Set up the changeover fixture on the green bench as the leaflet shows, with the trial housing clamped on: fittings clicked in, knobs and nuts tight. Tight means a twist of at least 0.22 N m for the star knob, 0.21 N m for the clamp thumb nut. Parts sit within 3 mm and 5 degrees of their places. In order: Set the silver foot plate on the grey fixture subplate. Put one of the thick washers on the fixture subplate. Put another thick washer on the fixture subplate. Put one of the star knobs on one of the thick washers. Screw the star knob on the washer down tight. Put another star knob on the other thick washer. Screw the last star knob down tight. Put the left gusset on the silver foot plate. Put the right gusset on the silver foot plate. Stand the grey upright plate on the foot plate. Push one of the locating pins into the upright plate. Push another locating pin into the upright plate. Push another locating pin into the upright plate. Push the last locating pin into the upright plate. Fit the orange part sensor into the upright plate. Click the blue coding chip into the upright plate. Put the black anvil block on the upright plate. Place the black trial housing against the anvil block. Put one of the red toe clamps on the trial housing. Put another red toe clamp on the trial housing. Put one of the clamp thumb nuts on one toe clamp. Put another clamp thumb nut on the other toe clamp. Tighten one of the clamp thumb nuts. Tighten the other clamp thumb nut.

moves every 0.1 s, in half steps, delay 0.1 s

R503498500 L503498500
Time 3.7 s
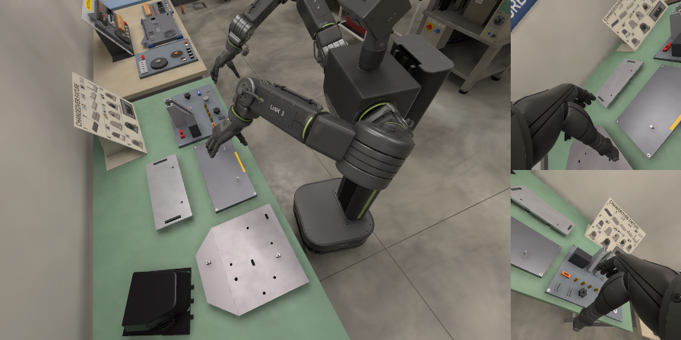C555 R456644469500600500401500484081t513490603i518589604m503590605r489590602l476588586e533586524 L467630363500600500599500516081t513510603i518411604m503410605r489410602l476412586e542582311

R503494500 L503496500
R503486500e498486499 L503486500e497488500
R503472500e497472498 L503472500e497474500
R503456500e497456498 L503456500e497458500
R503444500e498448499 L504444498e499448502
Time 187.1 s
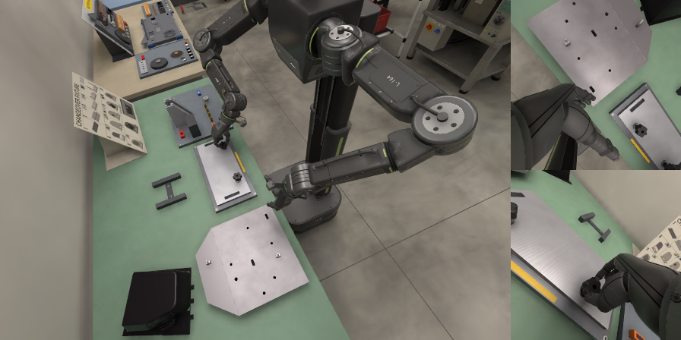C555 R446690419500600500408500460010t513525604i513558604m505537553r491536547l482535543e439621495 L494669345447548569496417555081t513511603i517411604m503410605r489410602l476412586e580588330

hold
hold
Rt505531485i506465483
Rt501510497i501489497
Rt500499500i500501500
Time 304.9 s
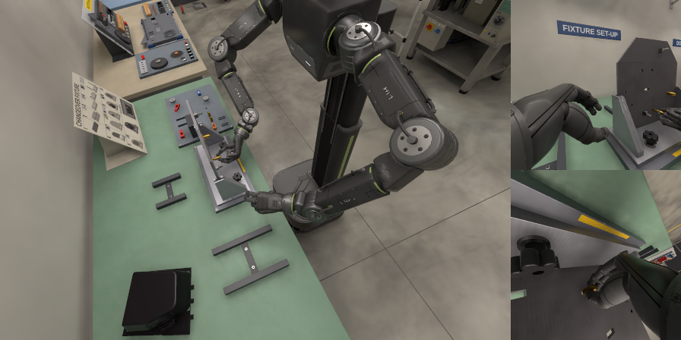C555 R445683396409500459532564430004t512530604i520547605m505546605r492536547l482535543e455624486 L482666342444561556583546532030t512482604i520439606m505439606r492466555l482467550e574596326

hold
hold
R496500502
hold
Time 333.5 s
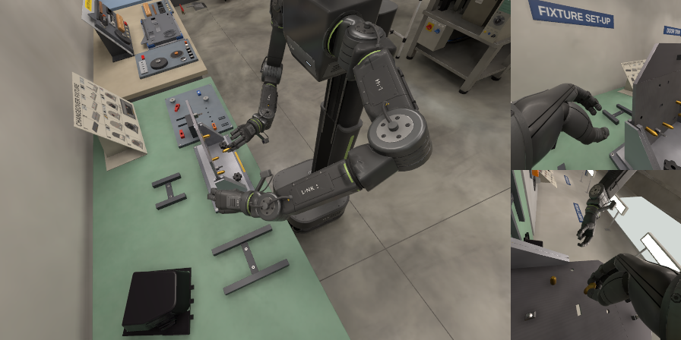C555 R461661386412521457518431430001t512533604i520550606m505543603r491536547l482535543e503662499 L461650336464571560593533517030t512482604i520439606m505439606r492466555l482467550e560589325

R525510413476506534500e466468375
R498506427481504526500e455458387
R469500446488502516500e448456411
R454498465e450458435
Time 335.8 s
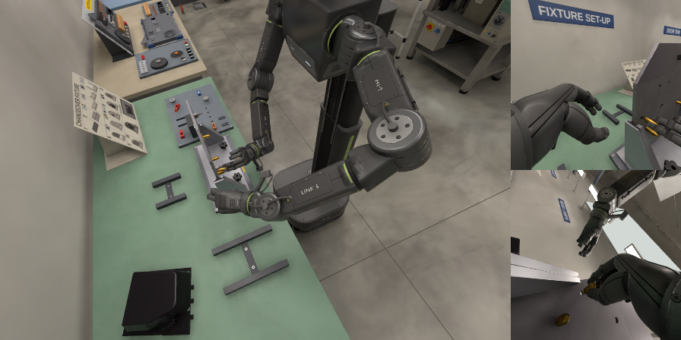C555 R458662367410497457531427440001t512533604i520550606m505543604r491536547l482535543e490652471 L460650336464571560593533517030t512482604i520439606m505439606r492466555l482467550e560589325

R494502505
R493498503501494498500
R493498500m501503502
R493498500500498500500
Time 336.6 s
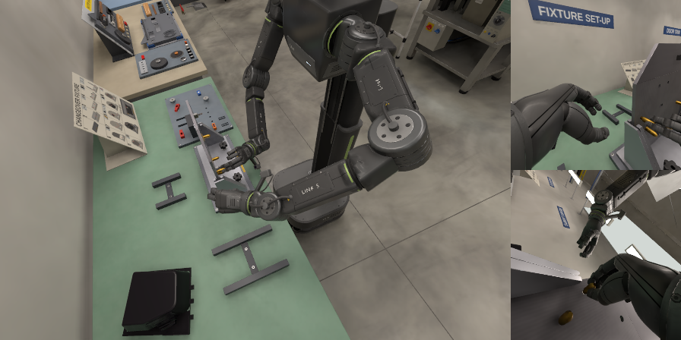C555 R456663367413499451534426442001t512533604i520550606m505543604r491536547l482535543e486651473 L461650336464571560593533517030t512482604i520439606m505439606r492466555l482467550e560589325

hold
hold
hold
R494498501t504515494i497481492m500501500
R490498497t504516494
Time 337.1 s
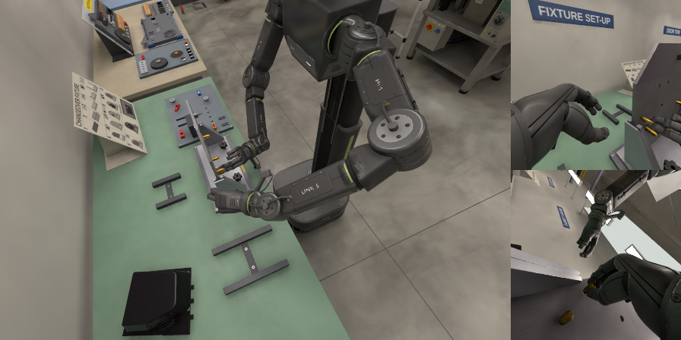C555 R456663367413499451534426442001t512533604i520550606m505543604r491536547l482535543e486651473 L461650336464571560593533517030t512482604i520439606m505439606r492466555l482467550e560589325

R485498497i494482492m500499500
R483496496t502513494i496496499m499493496
R485496497
R488496496
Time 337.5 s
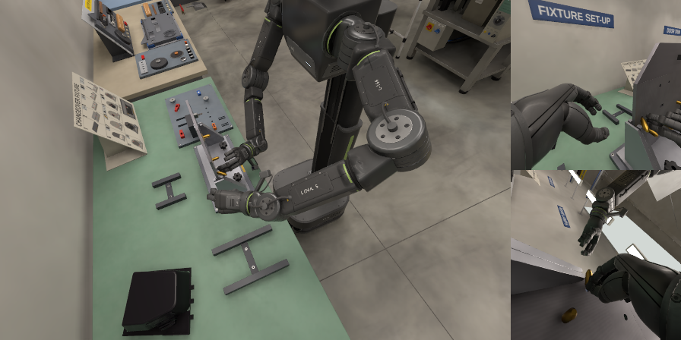C555 R453663366413499451534426441000t512541601i520540603m505544605r491536547l482535543e485650472 L460650336464571560593533517030t512482604i520439606m505439606r492466555l482467550e560589325

R491498499i498495498
hold
R504498505
R511498508t502507497i498497498m501495498r500501499l500501499
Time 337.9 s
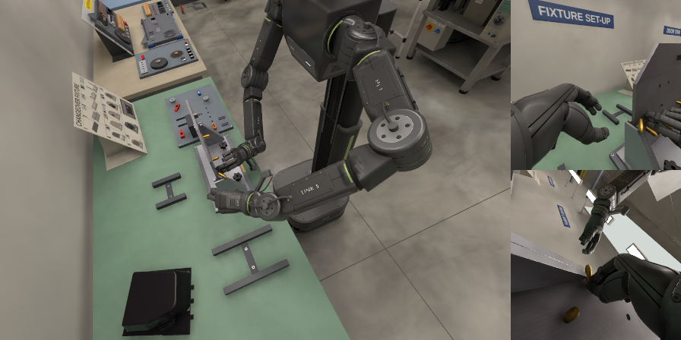C555 R452663366413499451534426442000t512541601i520540604m504544604r491536547l482535543e485649471 L461650336464571560593533517030t512482604i520439606m505439606r492466555l482467550e560589325

R517498510t501499501i499501500m501499500r500501498l500501498
R520498509t501496501i500502501m500501500r500500501l501500500
R516498509r500499502l501499502
Rr500499504l501499503
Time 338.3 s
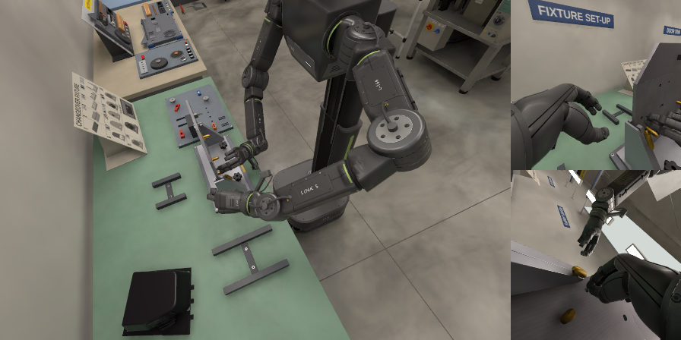C555 R455663367413499451534426441000t512539602i520543605m505545605r491536546l482535542e485650472 L460650336464571560593533517030t512482604i520439606m505439606r492466555l482467550e560589325

Rt501498501m500499500
Rl500499502
Ri500501500r500500501
hold
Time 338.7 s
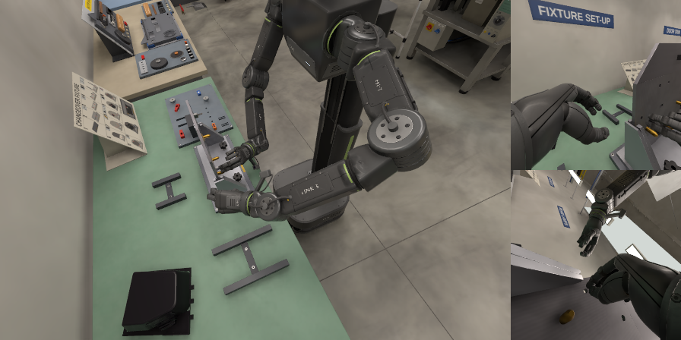C555 R455663367413499451534426441000t512538602i520542605m504545605r492535550l482534545e485650473 L460650336464571560593533517030t512482604i520439606m505439606r492466555l482467550e560589325

hold
hold
hold
Ri500499500
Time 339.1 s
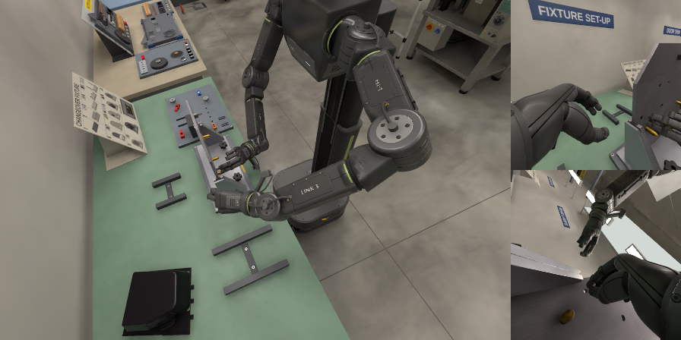C555 R455663367413499451534426441000t512538603i520544605m504545605r492535550l482534546e485650473 L460650336464571560593533517030t512482604i520439606m505439606r492466555l482467550e560589325

Rm501499499
Rm500499499
R513496509t501497501i500502500m501502500r500499501l500500501
R527494517t501490502i501508501m500508501r500499503
R543492526t500484502i501514501m500512501r500499503l500500503
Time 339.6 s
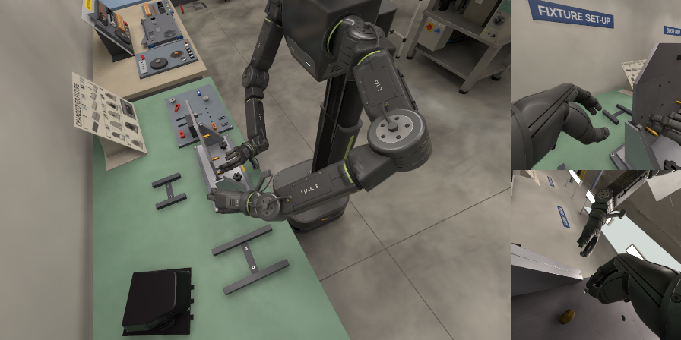C555 R455663367413499451534426441000t512538603i520544605m505545605r492535550l482534546e486650473 L460650336464571560593533517030t512482604i520439606m505439606r492466555l482467550e560589325

R556490532t500485501i500513500m500511500r500499503
R562490537m500507500r500500502e512516535
R564490538r500500502
R559490534l500500501
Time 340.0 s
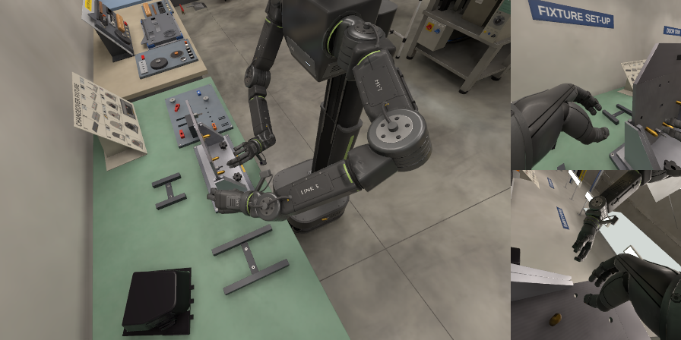C555 R463662372413499451533426441024t512522605i521557606m505558605r492534554l482534549e488653479 L460650336464571560593533517030t512482604i520439606m505439606r492466555l482467550e560589325

R550492530
R534494522
Rl501499501
hold
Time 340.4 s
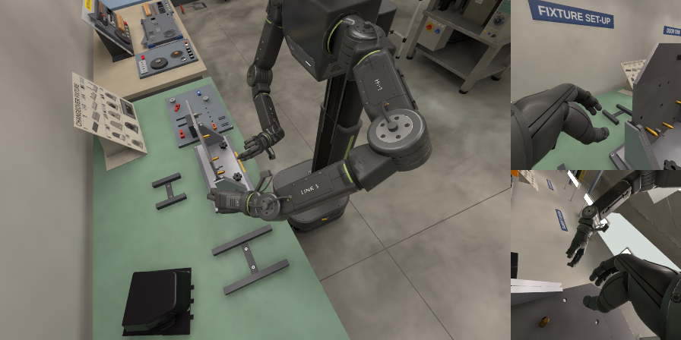C555 R472660377413499451533426441026t513520604i520559605m505559605r492534555l482534550e490656484 L460650336464571560593533517030t512482604i520439606m505439606r492466555l482467550e560589325

hold
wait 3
Ri499501500
Rt500495501i499507501m500495497
Rt500484502i497518502m499482484
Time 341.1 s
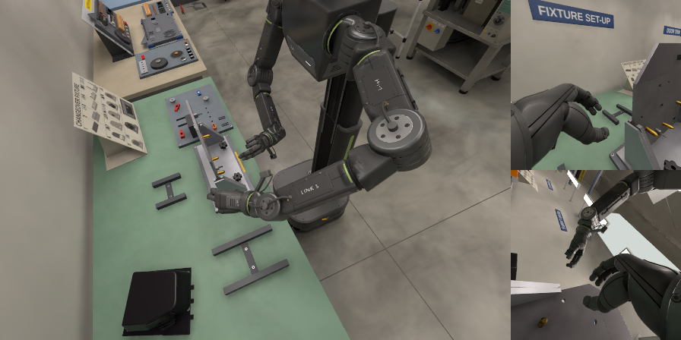C555 R473660377413499451534426441026t513520604i520559605m505559605r492534555l482533550e490656484 L460650336464571560593533517030t512482604i520439606m505439606r492466555l482467550e560589325

Rt500475500i495525499m499480470
Rt500475498i494522497m500486465
Rm501494477
Rm501500488
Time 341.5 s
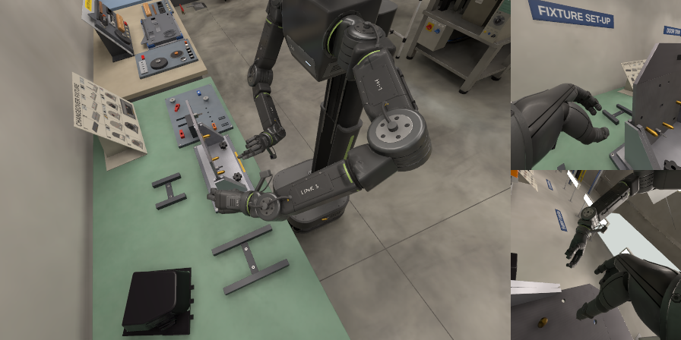C555 R473660377413499451534426441051t512497605i515584606m504538576r492534555l482533550e490656484 L460650336464571560593533517030t512482604i520439606m505439606r492466555l482467550e560589325

Rm501499495
Rm500500497
R505498503501500498500t500508501i499496501 L508500506500500497500
R511500505503498492500t500514501i499491501m500500499 L525506510502498494500
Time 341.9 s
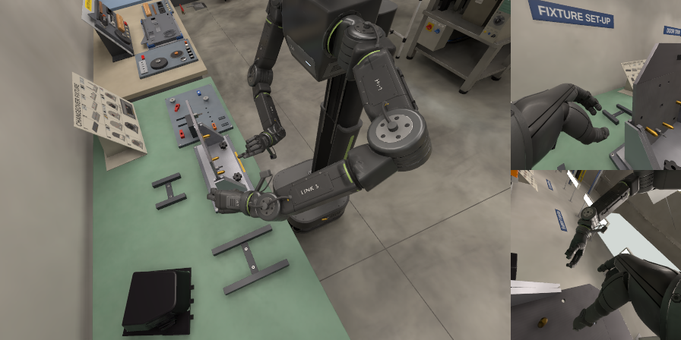C555 R473660377413499451534426441061t512490603i513589604m505537563r492534555l482533550e490656484 L460650336464571560593533517030t512482604i520439606m505439606r492466555l482467550e560589325

R521502508509494484500t500515501i499490501 L548514515505496489500e540506502
R532504510513490475500t500512500i500488500 L578524521510496483500e564510504
R541506515518488468500t500512500i500488500 L602530529512494479500e585512509
R547506514518486464500t500513500i500488500 L617534532513494475500e593510514
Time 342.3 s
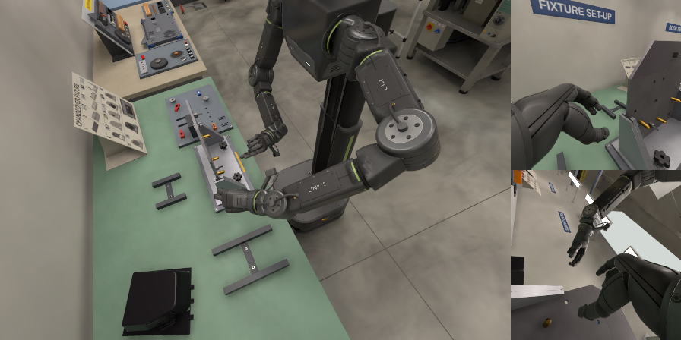C555 R475661377414508449530426439039t513505605i512577605m505537563r492534555l482533550e491657487 L467652338467572561594527520030t512482604i520439606m505439606r492466555l482467550e566590325

R550506516519484462500t500506500i500488500 L622536532514494473500
R548506515519484462500t500502500i500495500 L623538531515494472500
R548506515521484461500t500501500i500495500 L622538532515494472500
R547506514521484461500t500502500 L622540532515494472500
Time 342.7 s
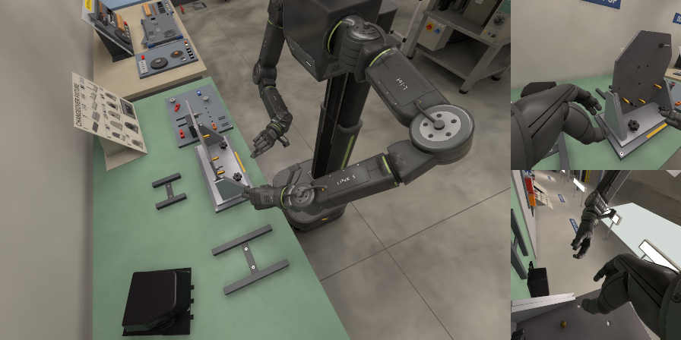C555 R483663379423531445519428433022t512515605i512563605m505537562r492534555l482533550e495659493 L487658343474571566596512525030t512482604i520439606m505439606r492466555l482467550e582591328

R550506513519484459500i500497500 L624540532515494472500
R548506512519484462500t501508499i501491499m500500499r500500499l500500499 L624540532515494472500
R548508512521484461500t500501500i500498500m499500500r499500500 L624538532515494472500
R547508514521484461500i500501500m500500501r500500501 L623540534515494472500
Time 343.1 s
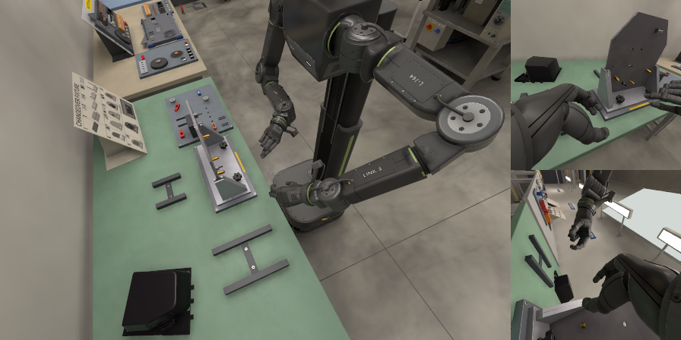C555 R492665381438554443510434426017t513518604i513559605m505536562r492534555l482533550e497660497 L507665348482568571595494530030t512482604i520439606m505439606r492466555l482467550e595590333

R547510514521484461500m500500501r500500501e475490494 L624540532516494470500e541470525
R548510512521484461500t500499500 L624540532516496470500
R546510511521484461500i500501500 L624540532515496472500
R546510511521484461500 L624540532515494472500
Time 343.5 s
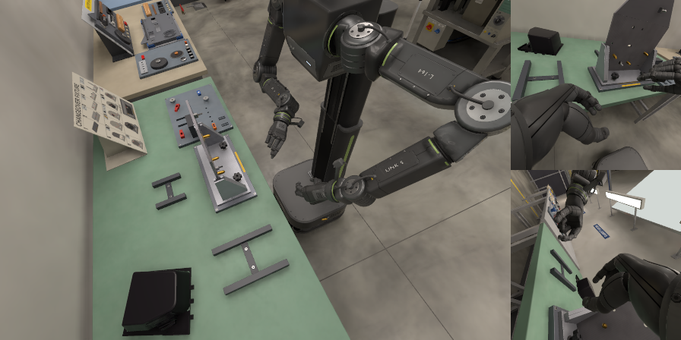C555 R500668383457572446503441419018t513518605i513560605m505536563r492534556l482533550e494659496 L528672353490564576592476532030t512482604i520439606m505439606r492466555l482467550e604586338

R546508511521484461500 L624540532515494472500
R548510512521484461500 L626540533515494472500
R545510512522484459500 L626540533515494472500
R545510512522484459500 L624540532515494472500
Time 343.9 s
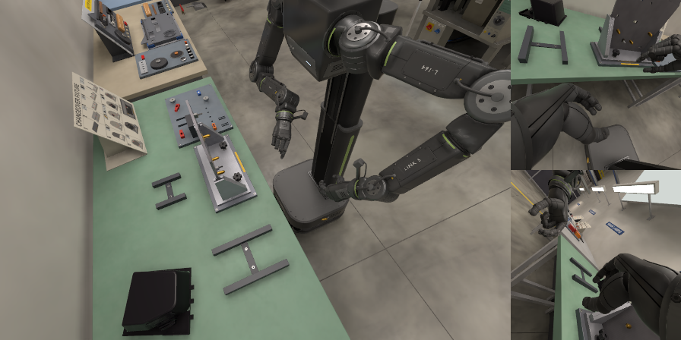C555 R508670384479586453498451413018t513518604i513560605m505536563r492534556l482533550e490658495 L548678358497558581585459532030t512482604i520439606m505439606r492466555l482467550e608582341

R546510511521484461500 L624540532515494472500e487492491
R552512513521484461500 L623540531515494472500e471496479
R558516512521484461500e487492481 L612538528514496473500e464502472
R567520516522484459500e496494482 L591530523511496478500e466510476
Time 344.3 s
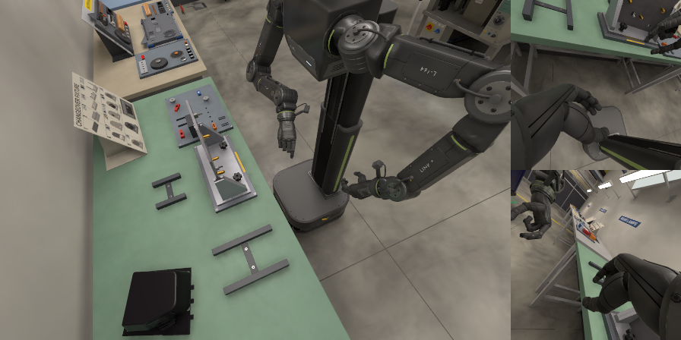C555 R517672386504593463496463407018t513518604i513560605m505536563r492534556l482533550e487656492 L569685364502550586577444531030t512482604i520439606m505439606r492466555l482467550e607581341

R576522517522486459500e507496483 L564520516506498485500e474510481
R589526519521486461500 L536512511
R600528522521484461500 L517504507
R606532524521484461500
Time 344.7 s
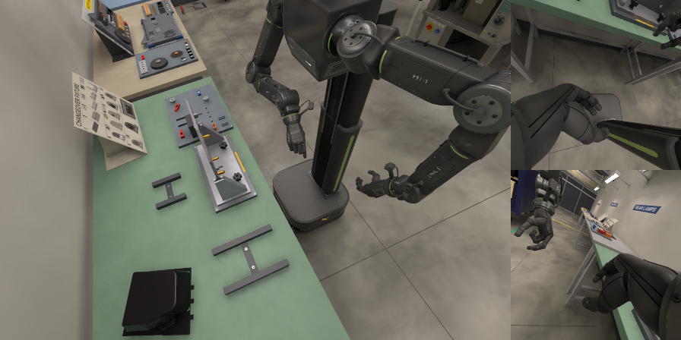C555 R530676389528593476497476403018t513518604i513560605m505536563r492534556l482533550e488656490 L581689367505546589570435530030t512482604i520439606m505439606r492466555l482467550e603582337

R610532524521484461500
R613532524521484461500 L499500502500500500500
R611534523521484461500
R611534523521484461500
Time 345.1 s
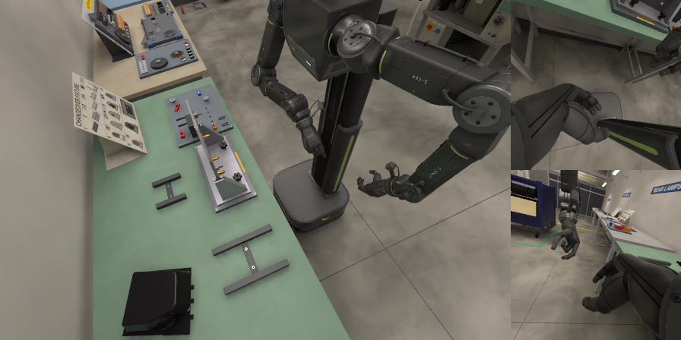C555 R549681393550586490502488401018t513518604i513560605m505536563r492534556l482533550e494658488 L582689367505546589570435530030t512482604i520439606m505439606r492466555l482467550e602582337

R603532521520486465500
R582524519515490472500
R558516514511492478500
R533508509
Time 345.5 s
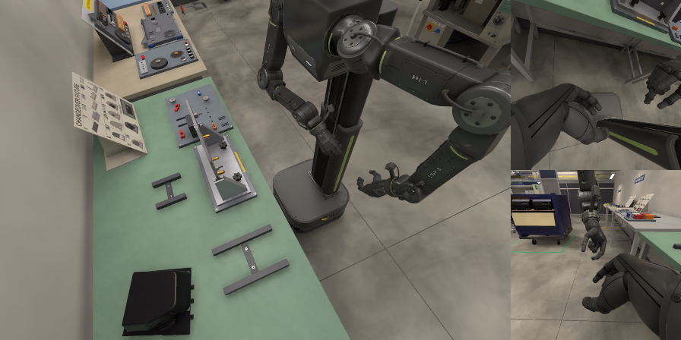C555 R567687397566575504509498400018t513518604i513560605m505536563r492534556l482533550e501660485 L582689367505545589570435530030t512482604i520439606m505439606r492466555l482467550e602582337

hold
hold
hold
hold
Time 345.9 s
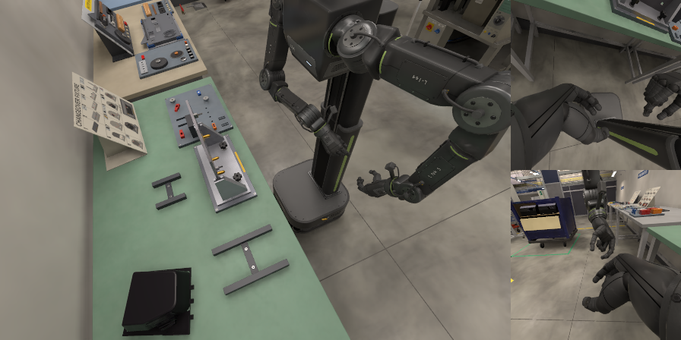C555 R571688398570571507511500401018t513518604i513560605m505536563r492534556l482533550e503660484 L582689367505545589570435530030t512482604i520439606m505439606r492466555l482467550e602582337

hold
R499500502
hold
R497500500 L498498503
hold
R499500502
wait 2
L500500503
R500506503e496504495 L500506503e498508499
R499514502e496512495 L500514503e498516499
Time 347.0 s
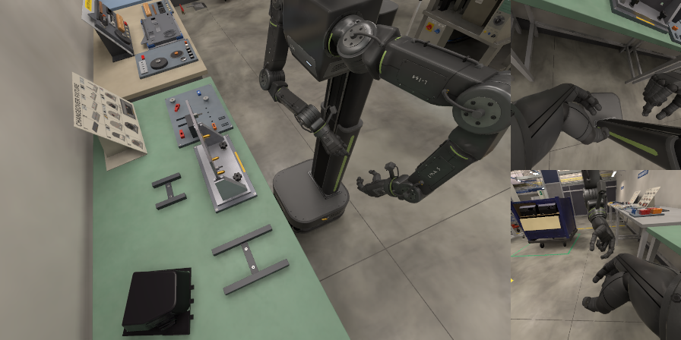C555 R571688398570571507511500401018t513518604i513560605m505536563r492534556l482533550e503660484 L582689367505545589570435530030t512482604i520439606m505439606r492466555l482467550e602582337

R499524502e496524495 L499524502e498526499
R499534502e500536497 L500532500e500536500
R500544503e501546498 L500542500e500546500
R500552503e501552498 L500552503e498554499
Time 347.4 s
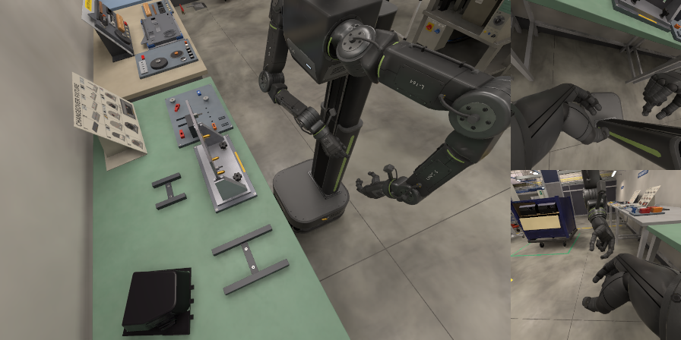C555 R571691398570571507511500401018t513518604i513560605m505536563r492534556l482533550e502663484 L582693367505545589570434530030t512482604i520439606m505439606r492466555l482467550e602586337

R500562503e501554498 L500562503e495564497
R499564502e502554497 L500564503e492566494
R499560502e502554497 L499560502e495562497
R499556502e502554497 L500558503e497560498
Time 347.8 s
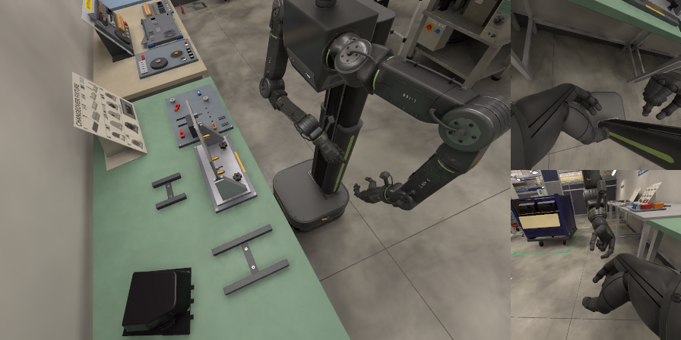C555 R571701398570571507511500401018t513518604i513560605m505536563r492534556l482533550e502672484 L582703367505545589570435529030t512482604i520439606m505439606r492466555l482467550e601595337

R500554503e501554498 L500556503e498558499
R500552503e501554498 L500552503e500554500
R500552503e502554497 L499552502e500554500
R500552500e502554497 L499550502e502552501
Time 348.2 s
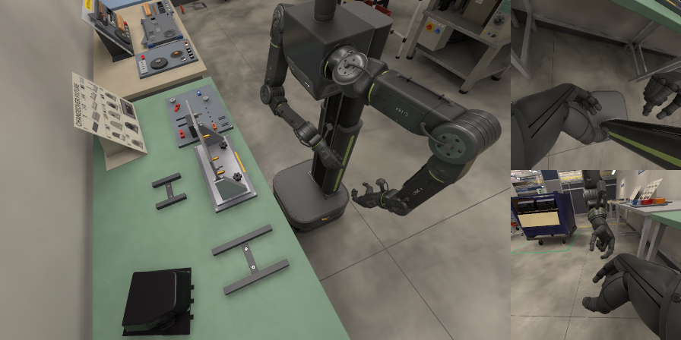C555 R571711398570571507511500401018t513518604i513560605m505536563r492534556l482533550e502681484 L582712367505545589570435530030t512482604i520439606m505439606r492466555l482467550e601605336

R500554500e502554497 L499552502e498554499
R499552502e500554497 L500552500e500554500
R500554503e501554498 L502554501e498556499
R500552503e501554498 L500552503e500556500
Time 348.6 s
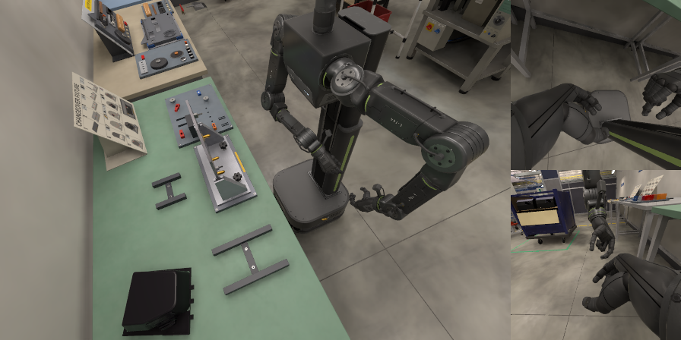C555 R571720398570571507511500401018t513518604i513560605m505536563r492534556l482533550e502690484 L582721367505545589570434530030t512482604i520439606m505439606r492466555l482467550e601614336

R500552503e501554498 L500550503e500554500
R499554502e501554498 L499552502e498556499
R499554502e500554497 L499552502e500556500
R499554502e501554498 L499556502e498558499
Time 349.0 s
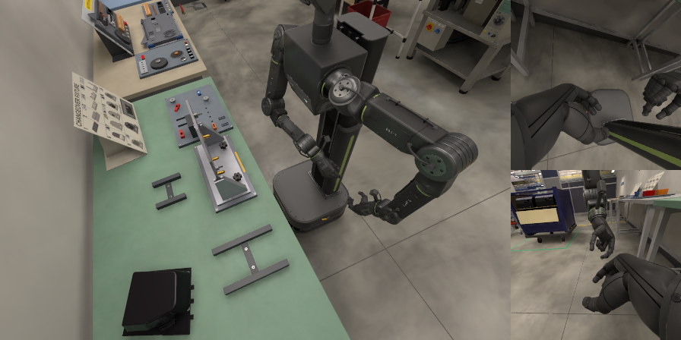C555 R571728398570571507511500401018t513518604i513560605m505536563r492534556l482533550e502699484 L582730367505545589570435530030t512482604i520439606m505439606r492466555l482467550e601623336

R502552501e501554498 L500552503e500556500
R502552501e501554498 L500554503e498556499
R502554501e501554498 L502552501e498556499
R499552502e500554497 L500550500e500554500
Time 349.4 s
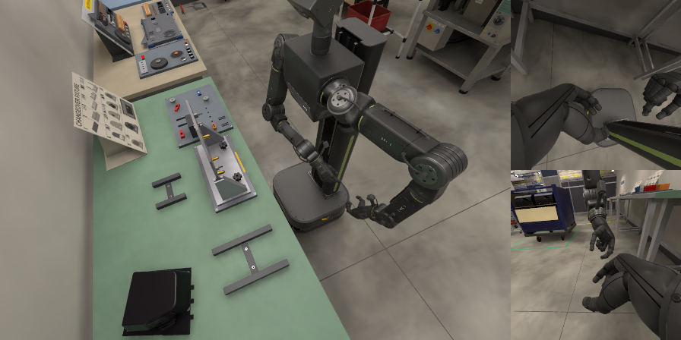C555 R571738398570571507511500401018t513518604i513560605m505536563r492534556l482533550e502708484 L582739367505545589570435530030t512482604i520439606m505439606r492466555l482467550e601632336

R499554502e501554498 L500552500e500554500
R499552502e501554498 L499552502e502554501
R500552503e501554498 L500552503e500556500
R500552503e501554498 L499552502e500554500
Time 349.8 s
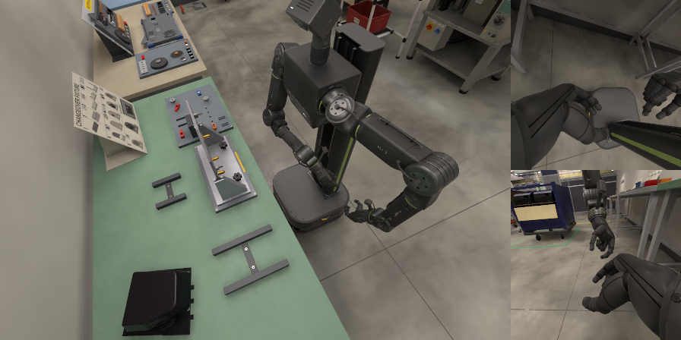C555 R571747398570571507511500401018t513518604i513560605m505536563r492534556l482533550e502717484 L582748367505545589570435530030t512482604i520439606m505439606r492466555l482467550e601641336

R499552502e500554497 L499552502e500554500
R499554502e501554498 L499554502e498556499
R500554500e501554498 L499552502e498556499
R502548501e501554498 L502548501e502550501
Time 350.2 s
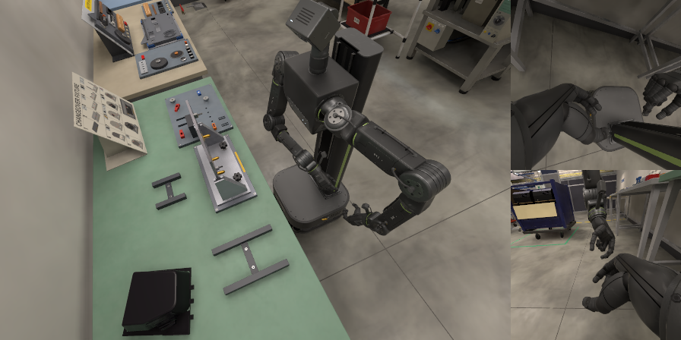C555 R571755398570571507511500401018t513518604i513560605m505536563r492534556l482533550e502726484 L582757367505545589570435530030t512482604i520439606m505439606r492466555l482467550e601650336

R502540501e500554497 L502540501e508542506
R499530502e500542497 L502530501e508532506
R499520502e500526497 L499518502e505522503
L499508502
